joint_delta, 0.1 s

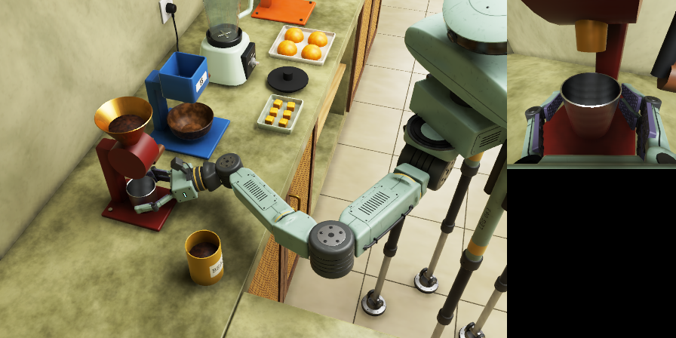R joints -25 91 97 108 -9 -62 89, 871 -315 53, 92 -33 -22, -34 -94 0, 92. Torso joints 587. Camera 984 648 1076, -29 -64 -72, -90 44 -2

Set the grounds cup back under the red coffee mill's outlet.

R480501500550504469495503
